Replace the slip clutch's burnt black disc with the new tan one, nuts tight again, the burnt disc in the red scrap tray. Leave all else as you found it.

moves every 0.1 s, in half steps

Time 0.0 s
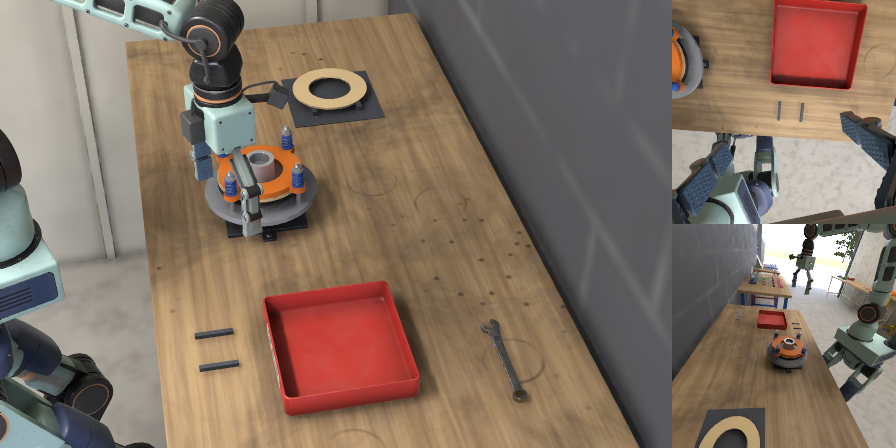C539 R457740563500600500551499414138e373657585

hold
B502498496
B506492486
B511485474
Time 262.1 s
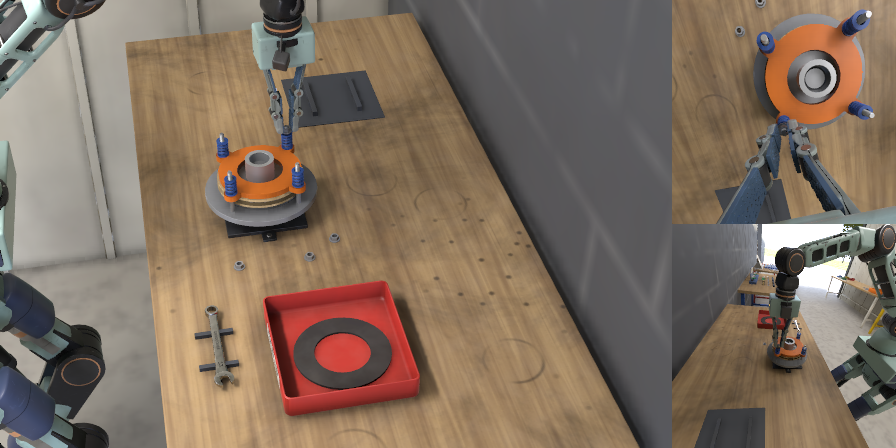C539 R474768659500600500401500485012e401678615

R500502500500608500500
R500502500498610500500e489492520
R500502500498602500510
R500502498500562500509
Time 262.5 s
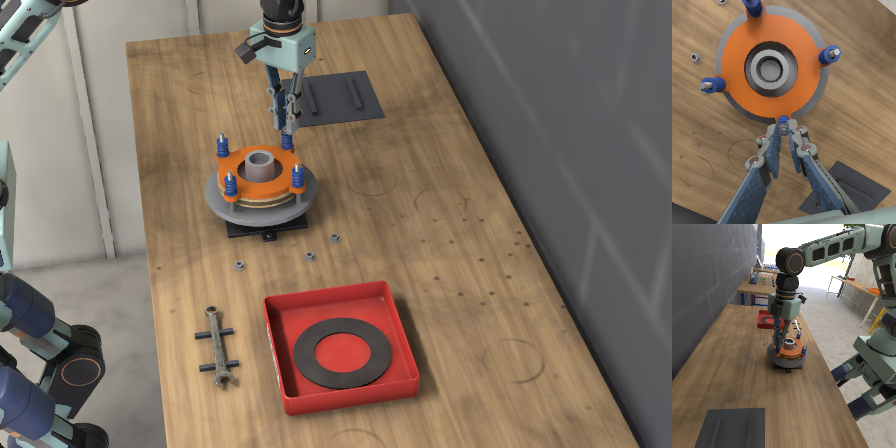C539 R474768659500600500421500561013e399676620

R500500500500522500500
R502500500
R502500500500492500500
R500500500500450500500
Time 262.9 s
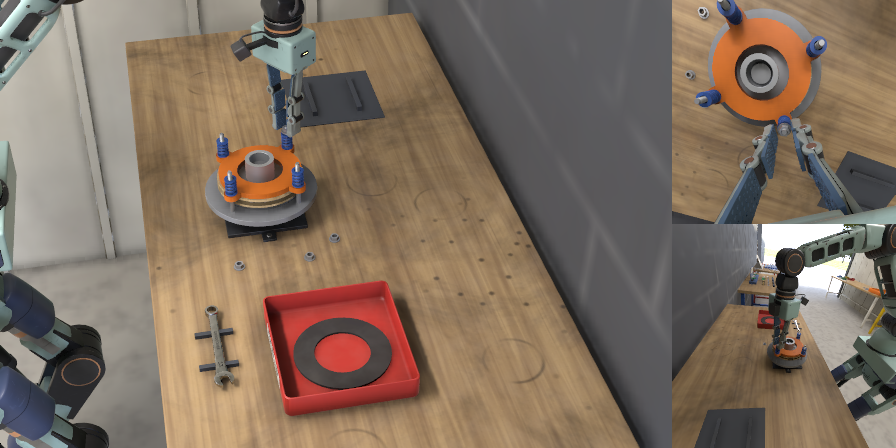C539 R474769659500600500426500567022e399676621

R500500500500406500500
R500500500500386500500e511512472
R500500500502382500500
R500500498502382500500
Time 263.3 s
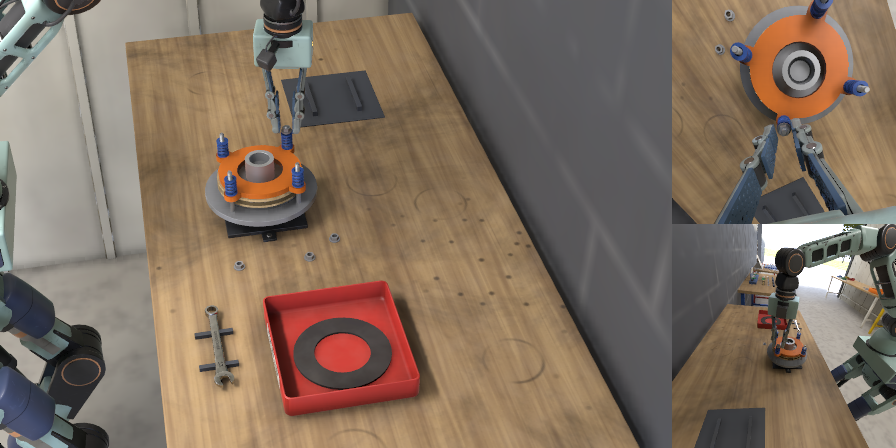C539 R474769659500600500400500494022e401678616

R500500500500384498500e512512474
R500500502500382500500
R500500500502382500500
R500500500502384500500e513518471
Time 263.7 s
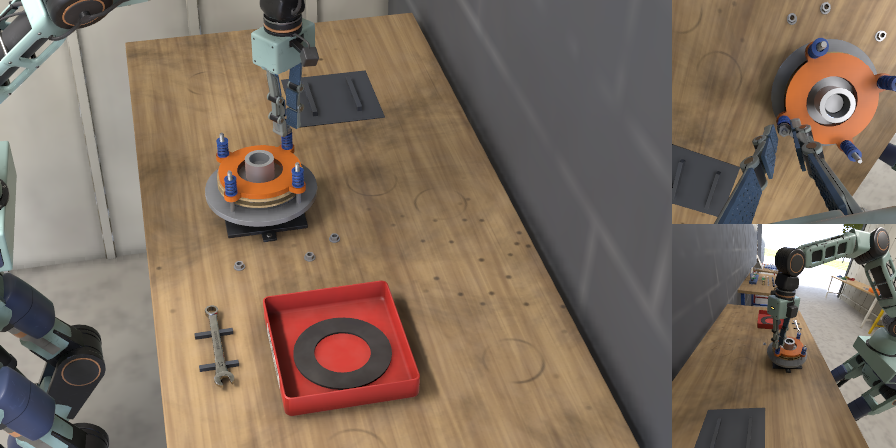C539 R474769659500600500442500419022e404681610

R500498500500382500500
R500500500500382500500
R500500502500382500500e515524473
R500500500500382500500
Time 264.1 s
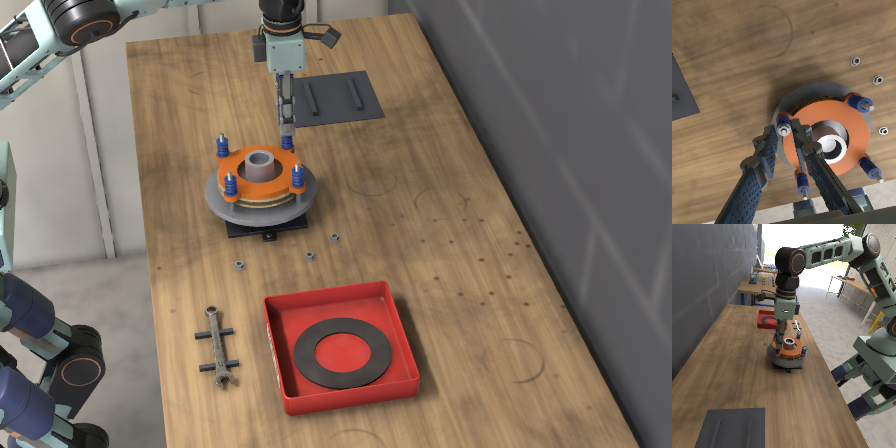C539 R474768659500600500527500404022e407686605

R502500500502384500500
R500500500502382500500e516526475
R498500500500382500500
R500502500500382498500e517530481
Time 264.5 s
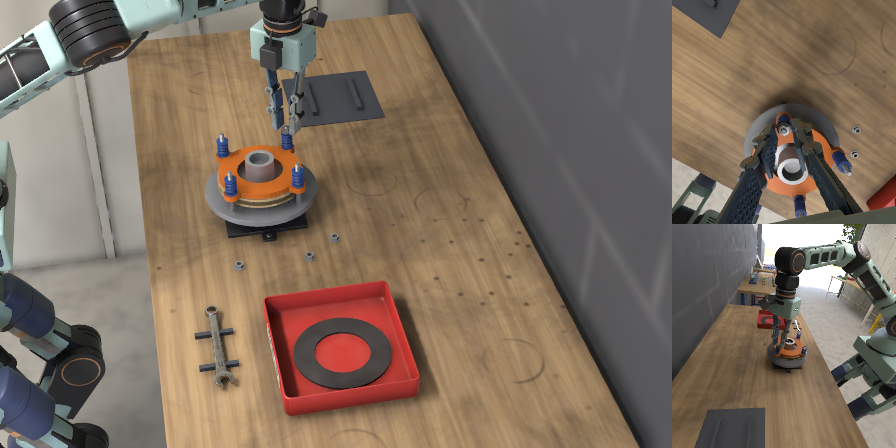C539 R474768659500600500592500461022e410691600

R500500502500382498500
R500500500500384500500
R500500500500384500500e515530483
R500500500502382500500
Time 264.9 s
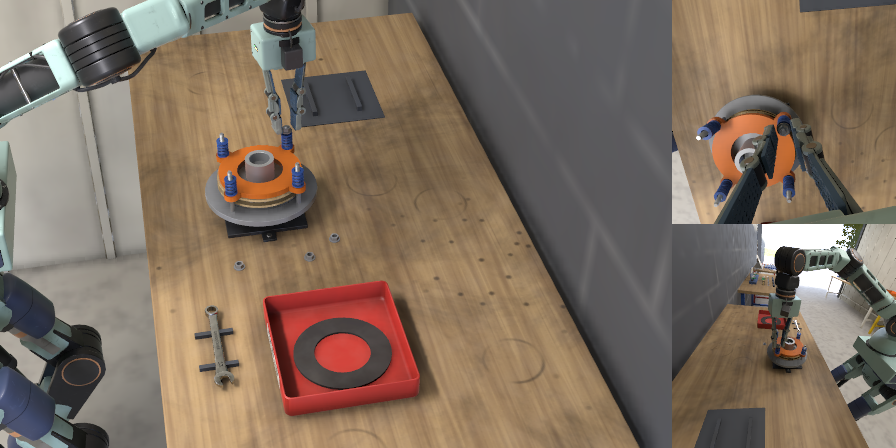C539 R474768659500600500588500547022e414698596

R500500500502384500500e514530485
R500500500500382498500
R500500500500390498500e513528492
R500500502500432500500
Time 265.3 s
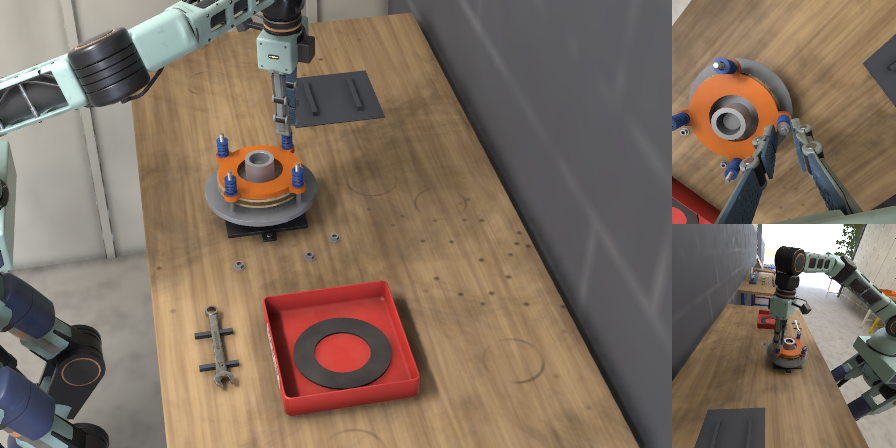C539 R474768659500600500521500598022e416704593

R500502500500476500487
hold
hold
hold
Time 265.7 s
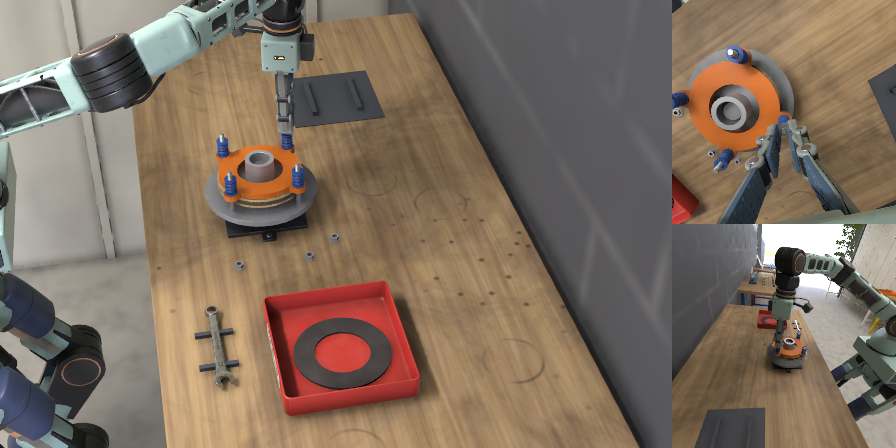C539 R474769659500600500511500599013e417705593

R500498502500510500500
R500500502500550500495
R500500502500592500504e491478508
R500500502500614500500
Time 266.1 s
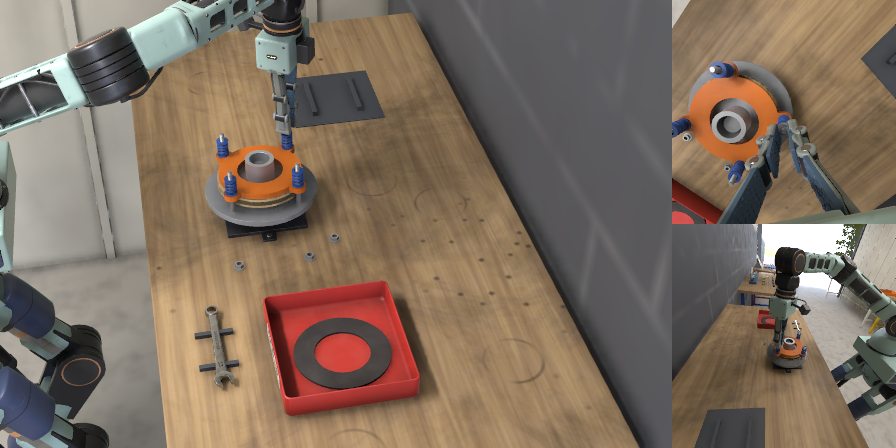C539 R474769659500600500546500589012e416702594

R500500502500618502500e488472512
R500500502500616502500
R500500502500616500500e486472515
R500500502498616500500
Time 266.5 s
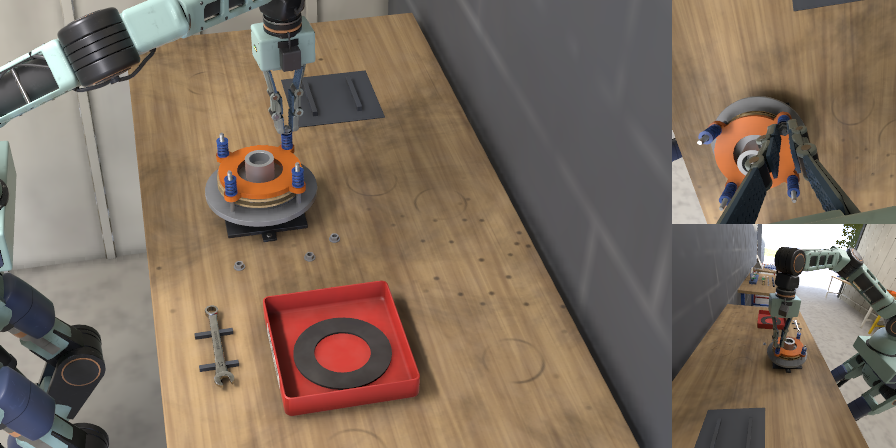C539 R474769659500600500598500520012e413696597

R500500502498618502500e487474519
R500500502500618500500
R500500500500618500500
R500500500500618500500e485476521
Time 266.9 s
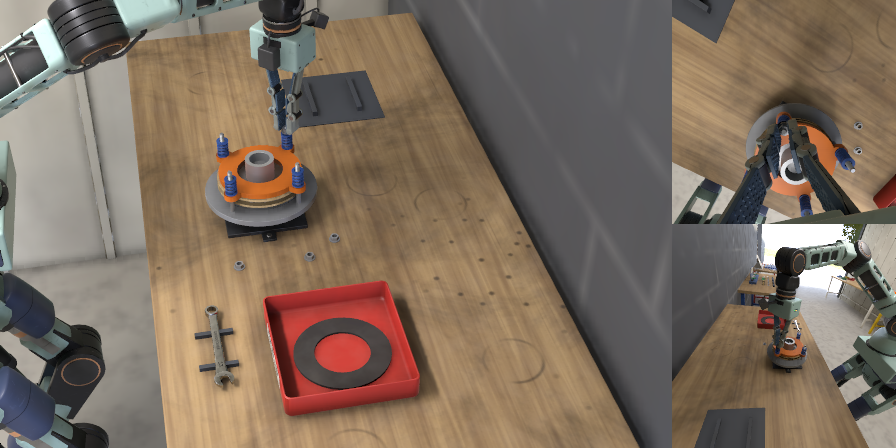C539 R474769659500600500577500436012e409689601

R500500500498618502500
R500500500498618500500
R500502500498618500500e486478523
R500502500500618500500
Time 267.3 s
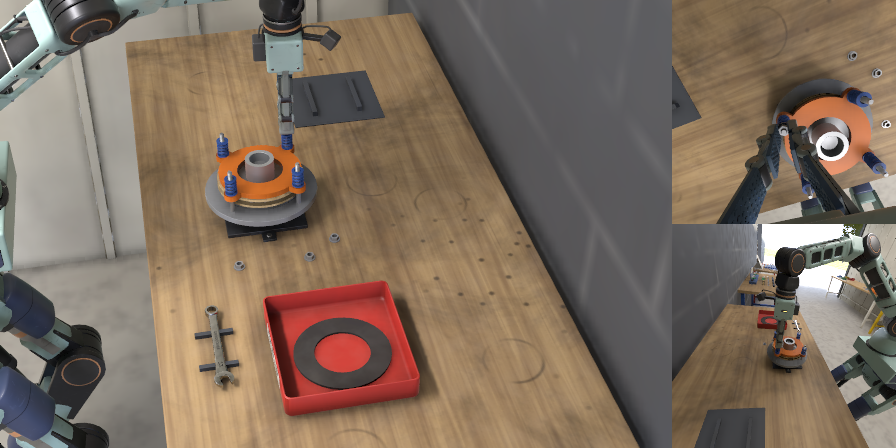C539 R474768659500600500498500400012e406684606

R500502500500616500500
R500502500498616500500e486484527
R500502500498618500500
R500502500498616500500
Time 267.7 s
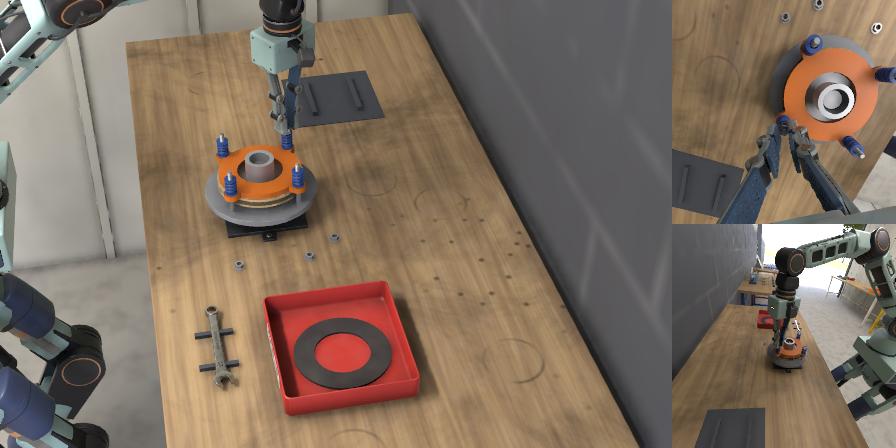C539 R474768659500600500421500438012e403680612

R500502500498618500500e490486524
R500502498500618500500
R500502498500618500500
R500502498498618500500
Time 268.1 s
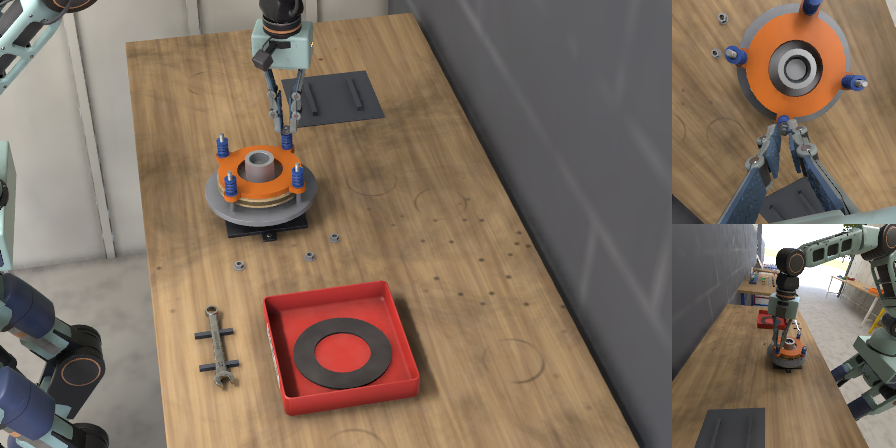C539 R474768659500600501403500523012e400677618

R500502498498608502510e494496523
R500502498498568500509
hold
hold
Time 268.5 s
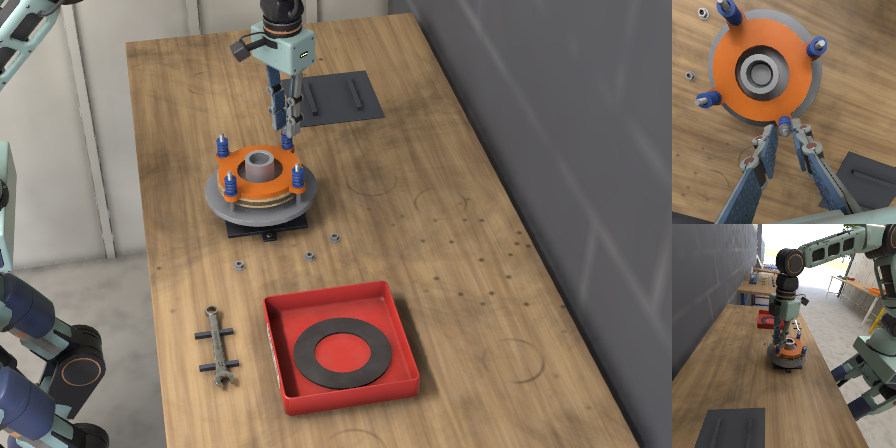C539 R474769659500600500427500569022e399676621

R502500500500500500500
hold
hold
hold
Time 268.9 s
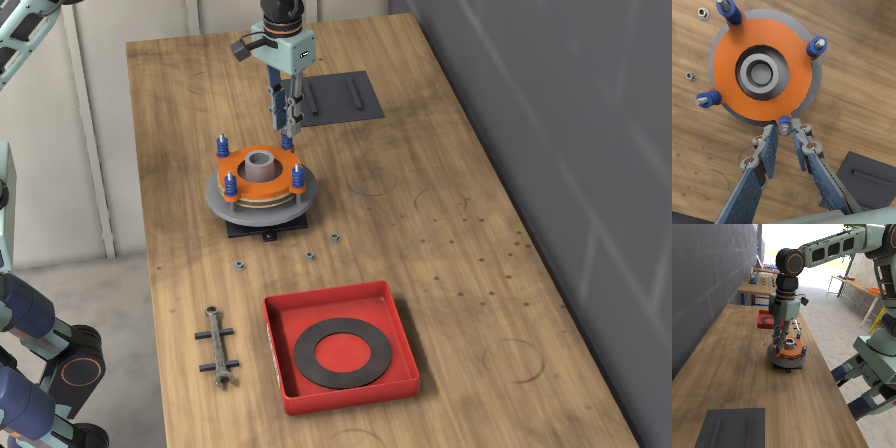C539 R474769659500600500427500569022e399676621

R500500500500450500500
R500500502500400500500e510508476
R500500500502384500500
R500500500502384500500
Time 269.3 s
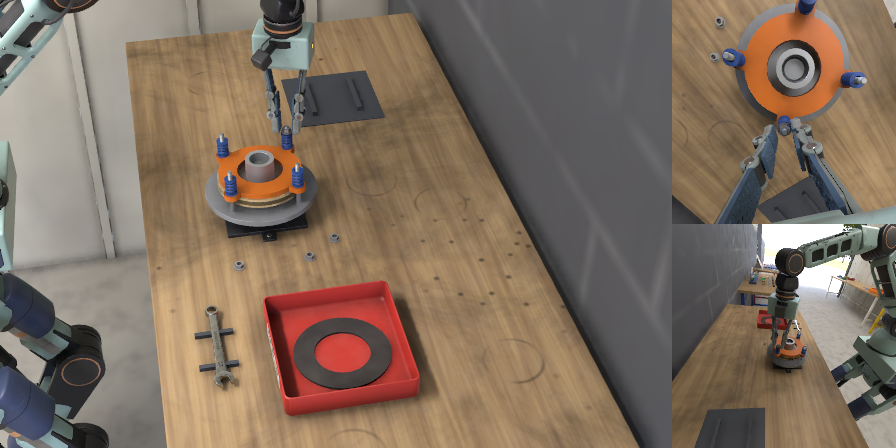C539 R474769659500600500400500505022e400677617

R498500500500384500500e512514474
R500500500500382500500
R502500500502382500500
R500498500502384500500e514516473
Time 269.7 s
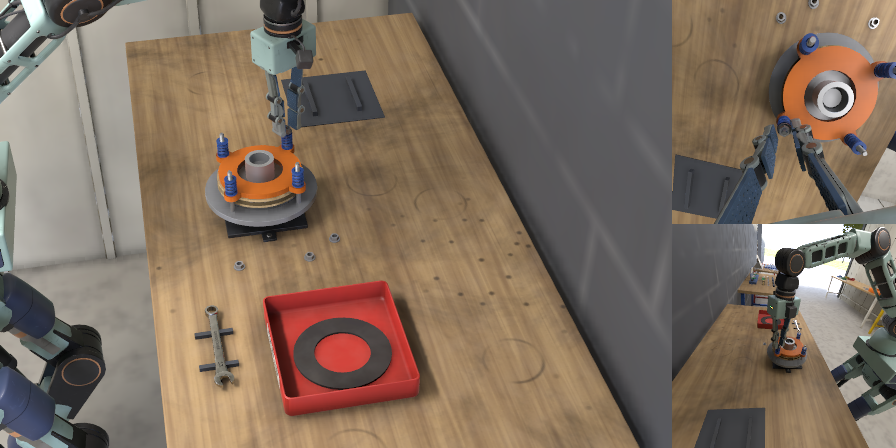C539 R474769659500600500433500426022e403680612

R498500500500382500500
R500500500500382500500e515520473
R500500500500382500500
R502500500502382500500e515524473
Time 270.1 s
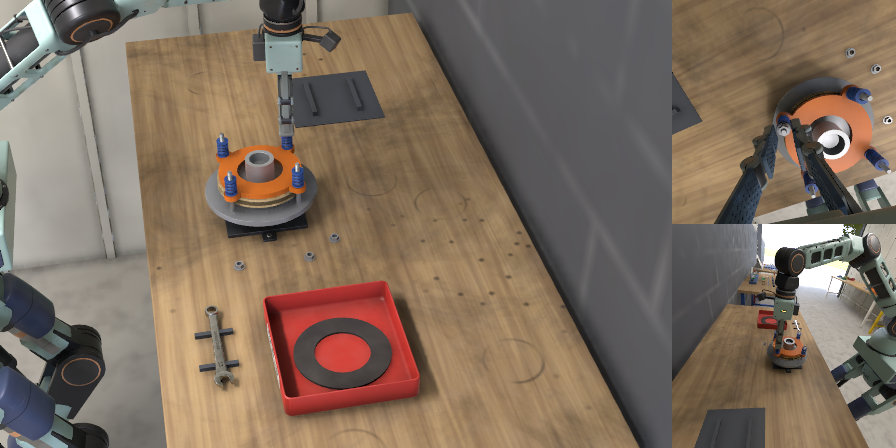C539 R474769659500600500516500401022e406684606

R500500500502382500500
R500500500500384498500e516526475
R498500502500384498500
R500500500500382500500
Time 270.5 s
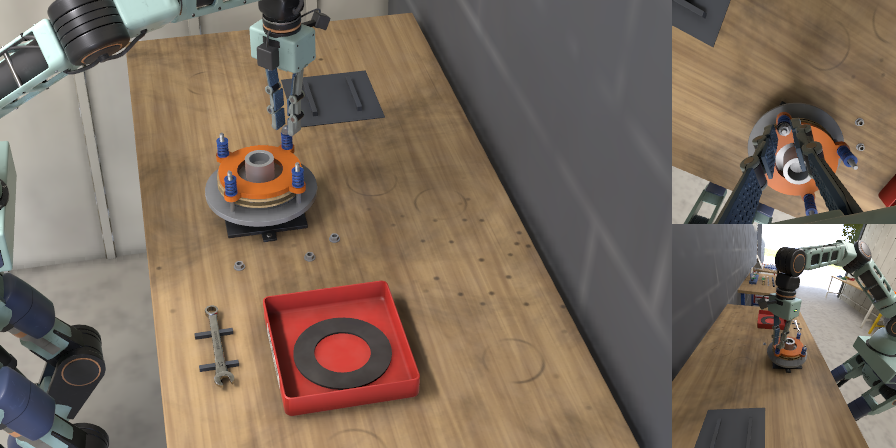C539 R474769659500600500587500451022e409690600

R500500500500382500500e517530481
R500500500500382500500
R502502500500384500500
R500500502502384500500e515530483
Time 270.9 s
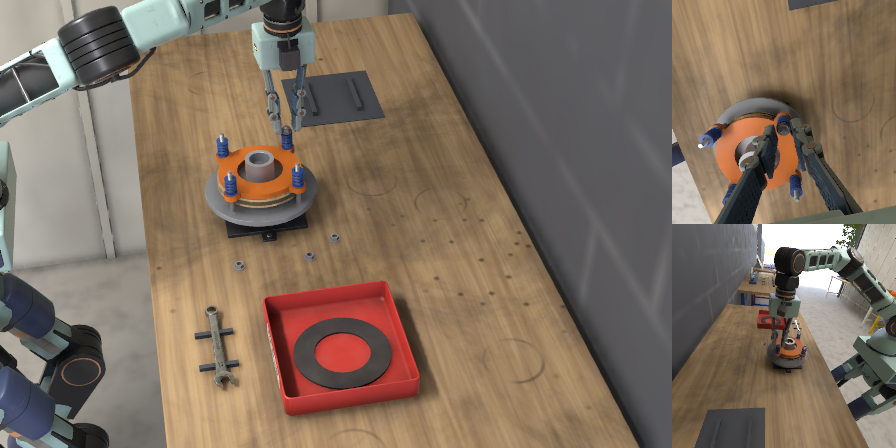C539 R474769659500600500593500537022e413696597

R500500500502384500500
R500500500500384498500e514530487
R500500502500384498500
R500502500500392498500
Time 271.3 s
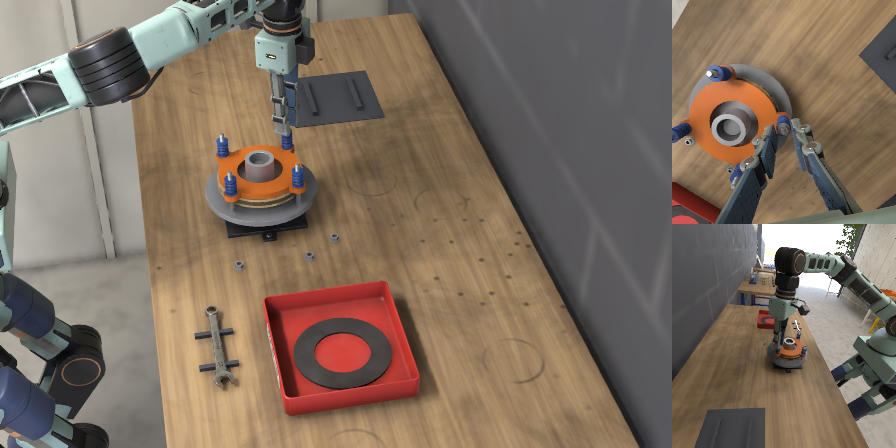C539 R474769659500600500530500595022e416703594

R500500500500432500500
R498500500500476500487
hold
hold
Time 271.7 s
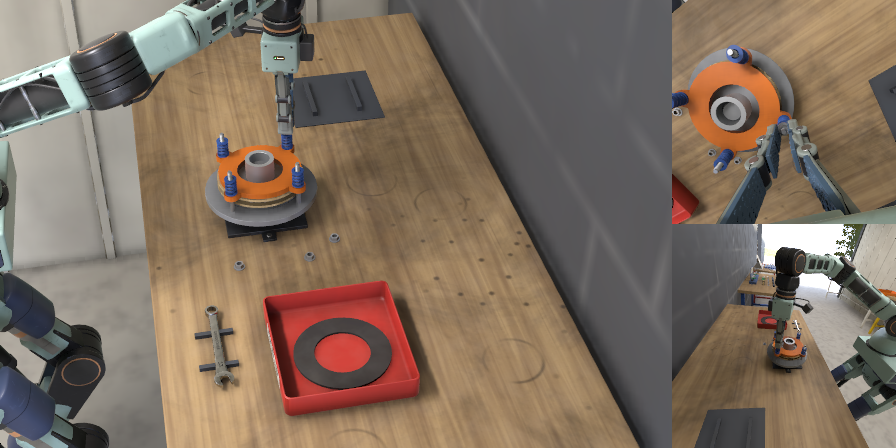C539 R474769659500600500511500599013e416704593

hold
R500500502500510500500e502506500
R500500502500550500495e498496502
R500500502500594502504
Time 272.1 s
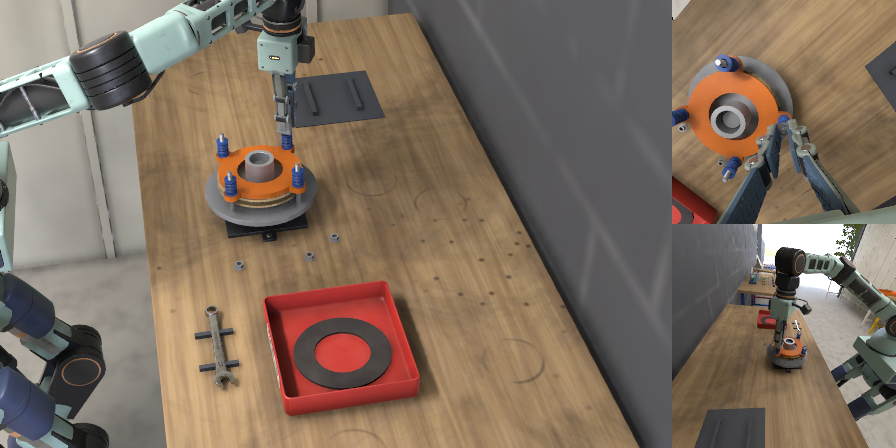C539 R474769659500600500536500593012e416704593

R500500502500614502500
R500500502500616500500e488472510
R500500502500616500500
R500500502500618500500
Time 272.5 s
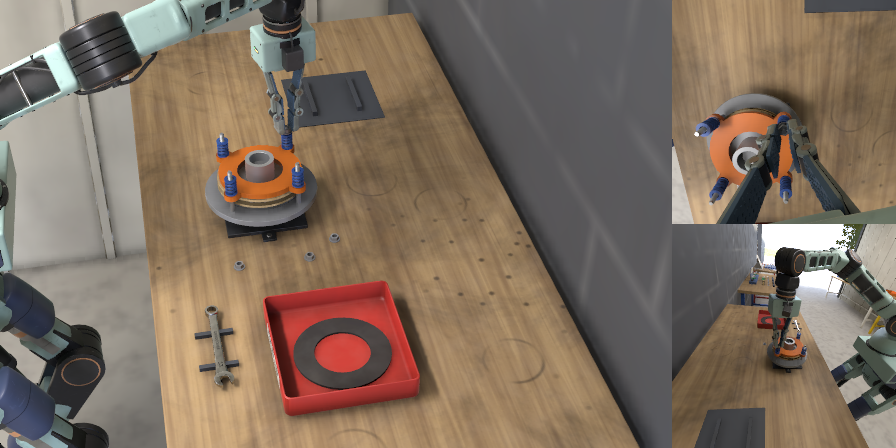C539 R474769659500600500595500531012e413697596

R500500502498618502500e487474517
R500500502498618502500
R500500502500618500500
R500500500500618500500e483474517
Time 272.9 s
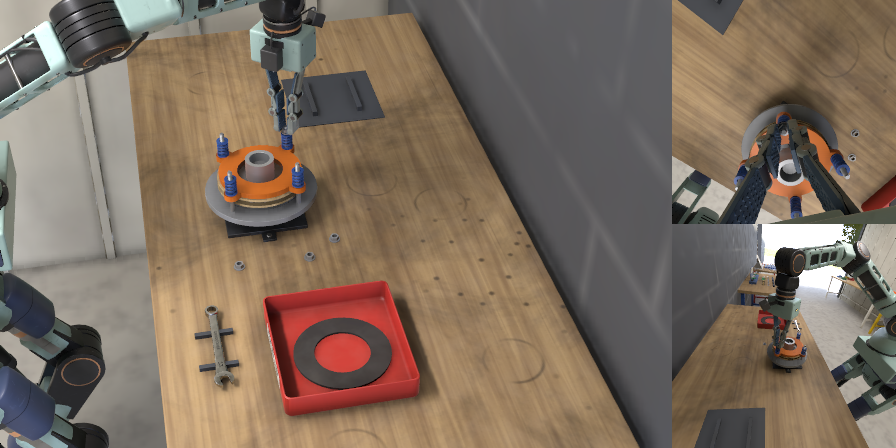C539 R474769659500600500584500446012e410691600

R500500500500618500500
R500500500498618500500e486476523
R500500500498616500500
R500502500500618502500
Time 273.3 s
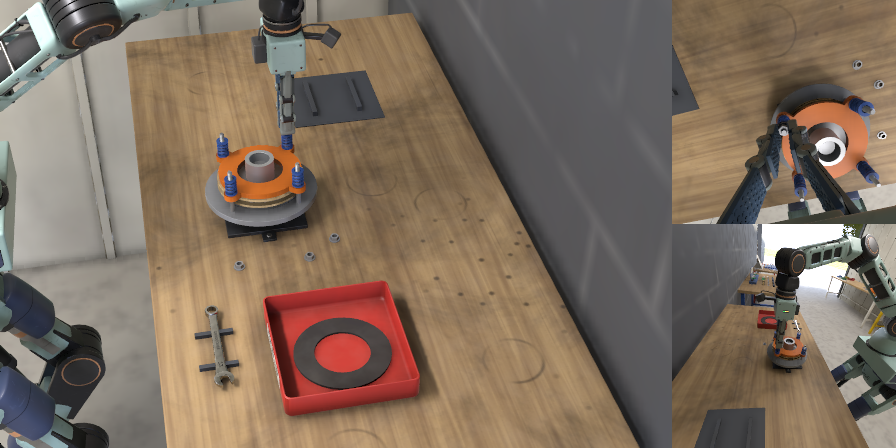C539 R474769659500600500510500400012e407685605

R500502500500618500500e488482524
R500502500498618500500
R500502500498616500500
R500502500498616500500e488484526
